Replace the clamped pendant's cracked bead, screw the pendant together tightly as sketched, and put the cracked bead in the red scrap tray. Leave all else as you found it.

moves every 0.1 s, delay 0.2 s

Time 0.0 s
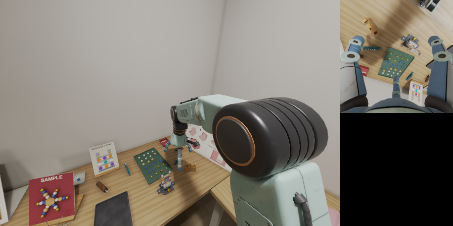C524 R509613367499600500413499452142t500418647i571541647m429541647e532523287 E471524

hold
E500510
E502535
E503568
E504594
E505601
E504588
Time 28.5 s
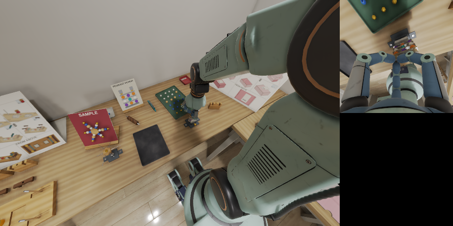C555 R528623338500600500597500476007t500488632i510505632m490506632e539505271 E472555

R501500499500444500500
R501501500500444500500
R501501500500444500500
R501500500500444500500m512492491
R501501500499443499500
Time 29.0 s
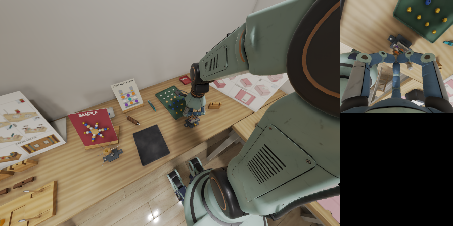C555 R528623338500600500576500565007t500488632i510505632m490506632e539505271 E472555

R501501500499443499500
R501501500499444500500
R501501500500444500500
R501501500500443500500
R501501500499444500500
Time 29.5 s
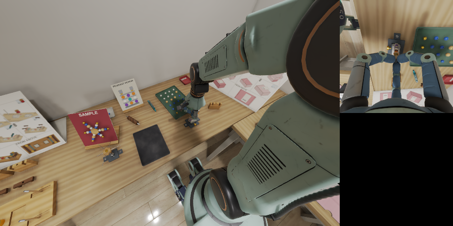C555 R528623338500600500472500596007t500488632i510505632m490506632e539505271 E472555

R501501500499445500500
R501501500500445500500
R501501501500444500500
R501501501499443500500m511491491
R501501501499444500500
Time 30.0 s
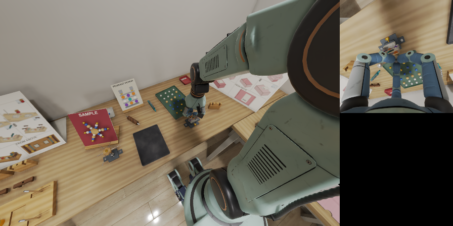C555 R528623338500600500403500525007t500489632i510505632m490506632e539505271 E472555

R501501501500443500500
R500501501500443500500
R500501501500444500500
R500501501500444500500
R500501500500444500500
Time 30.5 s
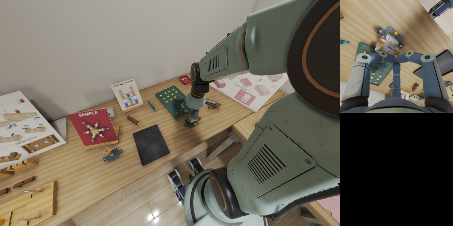C555 R528623338500600500431500428007t500489632i510505632m490506632e539505271 E472555

R500501500500456500500t500505497i493497495m506495496
R500501500500478500500t500501500i499500500m501500500
R500501500500507500500t500498500i502501500m498501500
R500501500500535500500t500496500i503502500m497502500
R500501500500551500500
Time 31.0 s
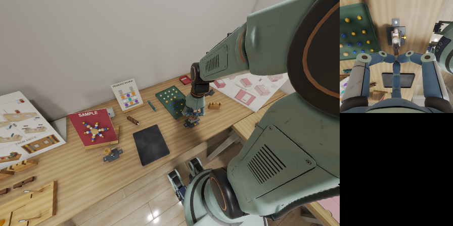C555 R528623338500600500494500400007t500488633i510505633m490506632e539505271 E472555

R500500500500555500500t500498500
R500500501500557500500i501501500
R500500501500556500500
R500500500500557500500
R500500499500556500500
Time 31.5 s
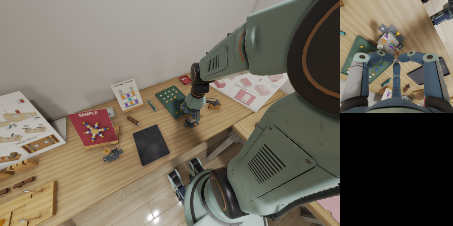C555 R528623338499600500415500447014t500485632i513507632m487508632e539505271 E472555

R500500500500556500500
R500500500500557500500
R500500500500556500500
R500500500500556500500
R500500500500556500500
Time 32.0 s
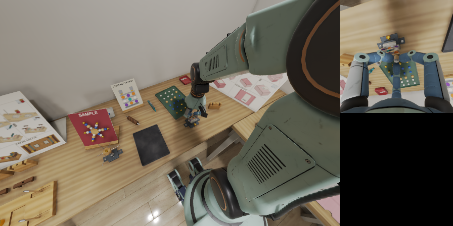C555 R528623338500600500412500547014t500485632i513507632m487508632e539505271 E472555

R500500500500556500500
R500500500501556500500
R500500500501556500500
R500500500500557500500
R500500500500557500500
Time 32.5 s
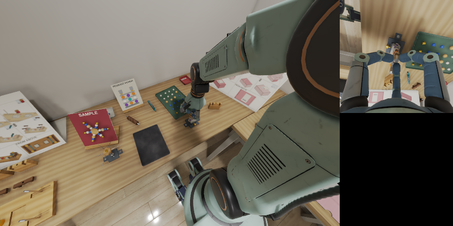C555 R528623338500600500496500600014t500485632i513507632m487508632e539505271 E472555

R500500500500557500500
R500500500501556500500
R500500500501556500500
R500500500500556500500
R500500500500556500500
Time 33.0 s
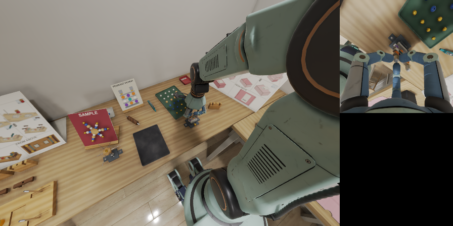C555 R528623338500600500585500553014t500485632i513507632m487508632e539505271 E472555

R500500500501557500500
R500500500501556500500
R500500500500555500500
R500500500500555500500
R500500500501556500500
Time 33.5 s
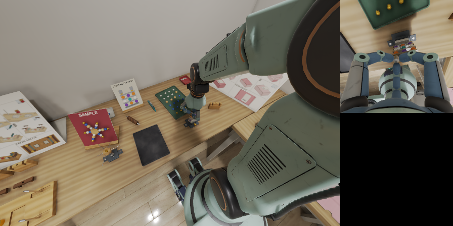C555 R528623338500600500588500453014t500485632i513507632m487508632e539505271 E472555

R500500500501544500500t500505500i496498500m504497500
R500500500500521500500
R500500500500505500500t500505500i496498500
Rt500499500i496498500m499500500
Rt500503497i496498496m505497496
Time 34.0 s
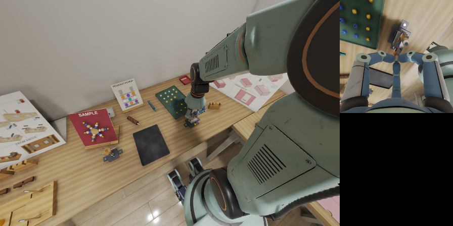C555 R528623338500600500536500407009t500488633i511506633m489507633e539505271 E472555

R500501500t500507495i491495493m510494493
Rt500508495m510494493
Rt500507496
R500501500500496500500t500508495i490494492m511493492
R500501500500477500500t500506496i492495493m509494493
R500500500499456500500t500507495i490494492m511493492
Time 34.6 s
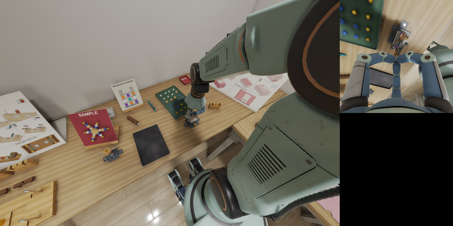C555 R528623338500600500537500407007t500489632i510506632m490506632e539505271 E472555

R500500500499446500500t500508494i489494491m512493491
R500501500500443500500t500509494i488493490m513492490
R500501500500443500500
R500500500500444500500
R500501500499444500500
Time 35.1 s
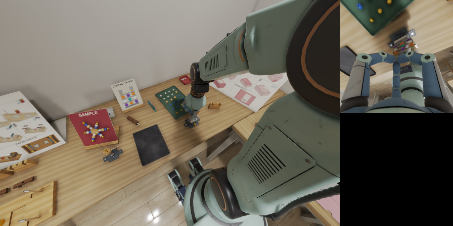C555 R528623338500600500594500466007t500489632i510505632m490506632e539505271 E472555

R501501500499443500500
R501501500500444500500
R501501499500444500500
R501501500500443500500
R501501500499444500500
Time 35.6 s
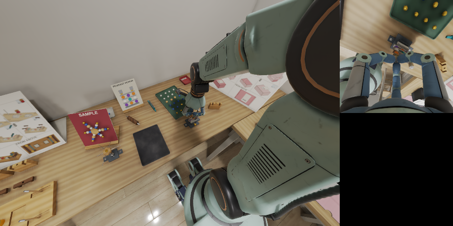C555 R528623338500600500577500564007t500489632i510505632m490506632e539505271 E472555

R501501500499444500500
R501501500500444500500
R501501500500443500500
R501501500500444500500
R501501500499444499500
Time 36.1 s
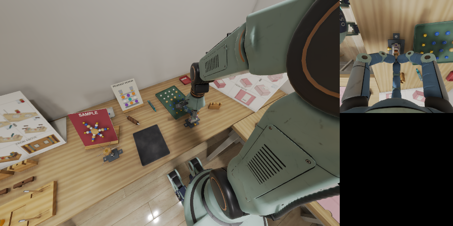C555 R528623338500600500483500598007t500489632i510505632m490506632e539505271 E472555

R501501500499444499500
R501501500500443500500
R501501500500443500500
R501501501500444500500
R501501501499444500500
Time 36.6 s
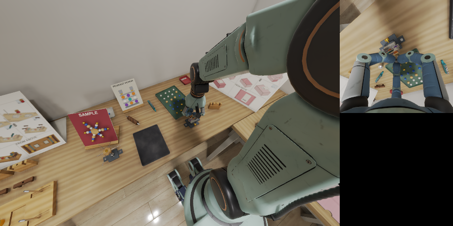C555 R528623338500600500406500534007t500489632i510506632m490506632e539505270 E472555

R501501501499443500500
R501501501500443499500
R500501501500445500500
R500501501500444500500
R500501501500443500500
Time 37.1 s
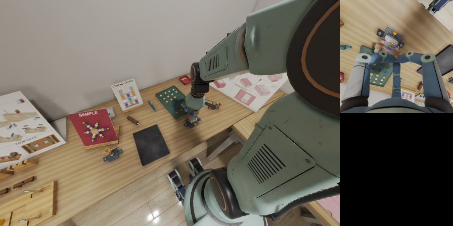C555 R528623338500600500423500436007t500489632i510506632m490506632e539505271 E472555

R500501500500447500500t500507496i490494493m510493493
R500501500500467500500t500502499i496498498m503498498
R500501500500491500500t500499500i501501500m499501500
R500501500500520500500t500497500i503502500m497502500
R500501500500542500500t500497500
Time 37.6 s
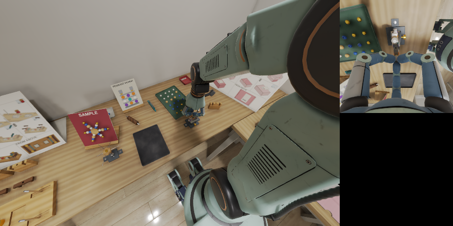C555 R528623338500600500494500400007t500489632i510506632m490506632e539505271 E472555

R500501500500552500500
R500500500500553500500
R500500501500552500500t500499500
R500500501500552499500i501500500
R500500500500553499500m500499500
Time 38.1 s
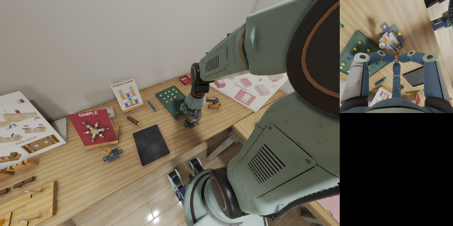C555 R528623338500600500424499435014t500485632i513507632m487508632e539505271 E472555

R500500499501553500500
R500500500501553500500
R500500500500554500500
R500500500500553501500
R500500500501553501500
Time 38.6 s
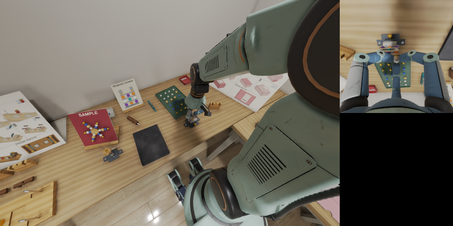C555 R528623338500600500404500527014t500485632i513507632m487508632e539505271 E472555

R500500500501553500500
R500500500500553500500
R500500501500553500500
R500500500500554500500
R500500500500552500500
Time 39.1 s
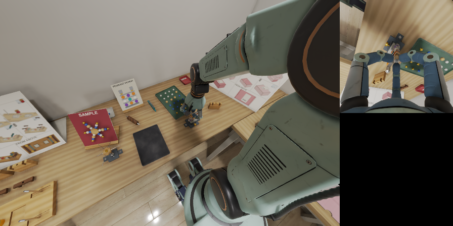C555 R528623338500600500470500595014t500485632i513507632m487507632e539505271 E472555

R500500500500553500500
R500500500501553500500
R500500500501553500500
R500500500500552500500
R500500500500553500500
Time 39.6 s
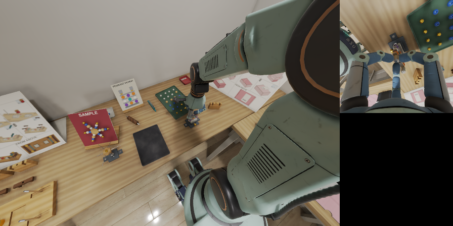C555 R528623338500600500555500583014t500485632i513507632m487507632e539505271 E472555

R500500500501553500500
R500500499501549500500t500505500i496498500m504498500
R500500499500531500500
R500500500500512500500i496498500m504498500
Rt500500499i499500500m501500500
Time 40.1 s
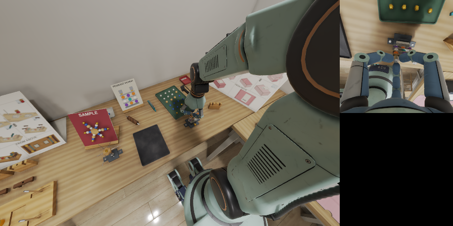C555 R528623338500600500600500496011t500487632i512507633m489507633e539505271 E472555

Rt500504497i495497496m505497496
Rt500507495i490494492m510494492
Rt500510493i487493489m513492489
R500500500500497500500t500509494i488493490
R500500500500479500500
R500500500500460500500
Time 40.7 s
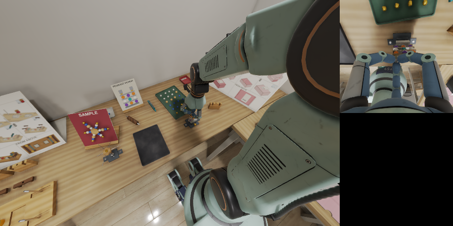C555 R528623338500600500600500493007t500488632i510506632m490506632e539505271 E472555

R500500500500451500500
R500500500499449500500
R500500500499448500500
R500500500500449500500
R500500500500449500500
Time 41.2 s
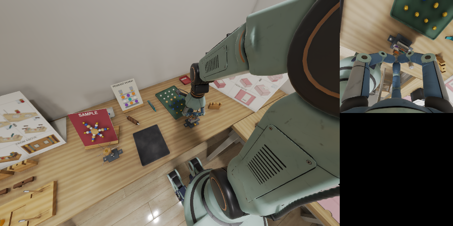C555 R528623338500600500577500564007t500488632i510506632m490506632e539505271 E472555

R500500500499450500500
R500500500499450500500
R500500500500449500500
R500500500500448500500
R500500500500449500500
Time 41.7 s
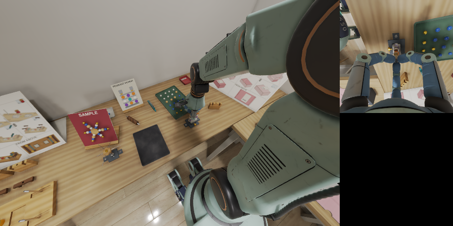C555 R528623338500600500492500600007t500488632i510506632m490506632e539505271 E472555

R500500500499449500500
R500500500499452500500
R500500500500470500500
hold
R501500500500498500500
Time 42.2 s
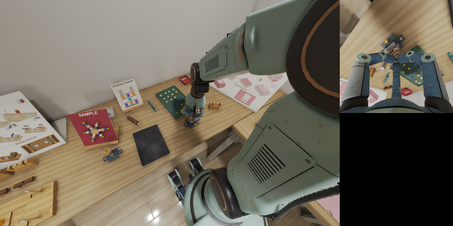C555 R528623338500600500418500557007t500488632i510506632m490506632e539505271 E472555

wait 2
Rt500507496i491494493m509494493
R500500500t500502499i497498498m503498498
Rt500499500i501500500m499500500
Rt500497500i503502500m497502500
Rt500496500i503502500m497502500
hold
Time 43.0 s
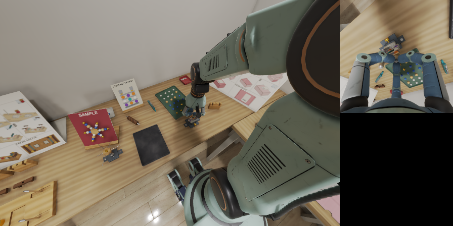C555 R528623338500600500415500553010t500487632i512507632m489507632e539505271 E472555

Rm498501500
hold
Ri501500500
R500502500m499500500
R500503500t500505500i496498500m504497500
R500502500
R500501500i496498500
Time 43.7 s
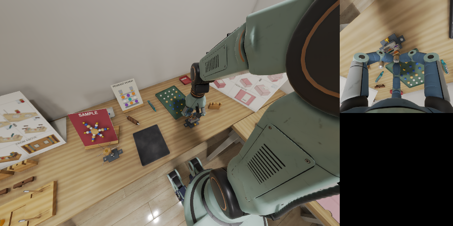C555 R528623338500600500415500553016t500484632i514508632m486508632e539505271 E472555

Rt500499500i499499499m501500499
Rt500503498i495497496m505497496
Rt500507495i490494492m510494492
Rt500510493i487493490m513493490
Rt500509494m512493491
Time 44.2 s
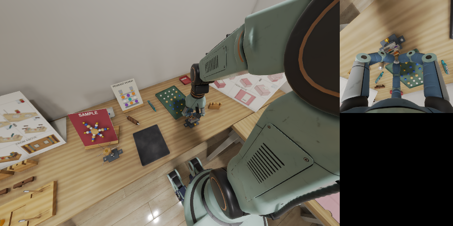C555 R528624338500600500415500553009t500488632i511506632m489506632e539505271 E472555

hold
Rt500508495
hold
R500499500
R500497500
R500494500
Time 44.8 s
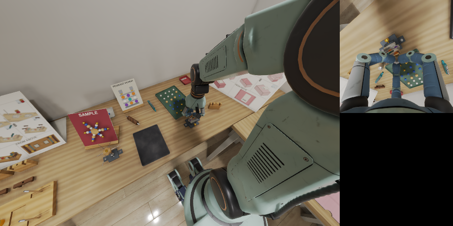C555 R528624338500600500415500553007t500489631i511506632m490506631e539505271 E472555

R500491500
R501489500
R506487500
R513486499
R524489499
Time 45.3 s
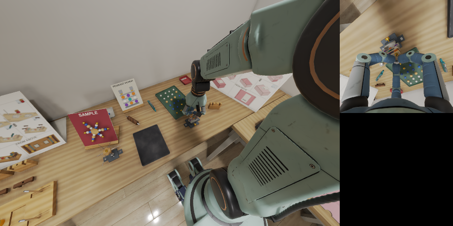C555 R528619338500600500415500553007t500489631i511506632m490506632e540505268 E472555

R533495498
R539500498500500499500
R542505498
R535517498
R526530499
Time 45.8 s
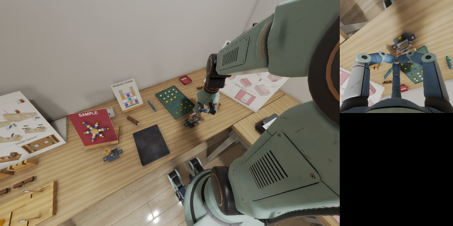C555 R542616337499600500415499553007t500489631i511506632m490506632e539504265 E472555

R514539500
R505543500
R500541499
R499537500
R499530500
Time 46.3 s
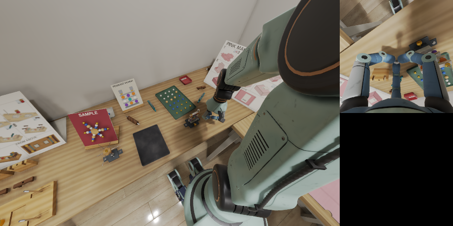C555 R554632337500600500415500553007t500489631i511506632m490506632e540507278 E472555

R500524500
R500516499
R500512499
R500509500
R500508500
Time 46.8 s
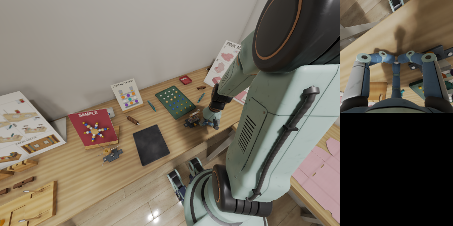C555 R554648337500600500415500553007t500489631i511506632m490506631e542512292 E472555

hold
R500502500
hold
hold
Rt500506496i491494494m509495494
